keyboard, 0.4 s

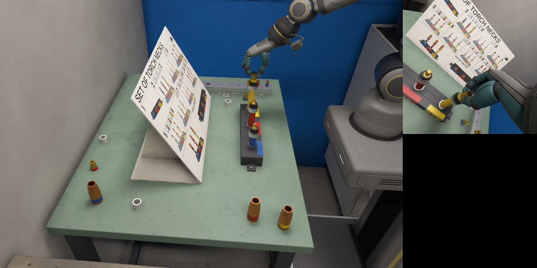R 161 456 825, 1 100 -1, -99 1 16, 7, tips 13 30 104, 20 49 106, 5 50 105. Base. Camera 627, 0 64 77, 100 0 0

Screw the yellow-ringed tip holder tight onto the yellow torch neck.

> f1 s1 e32 x7
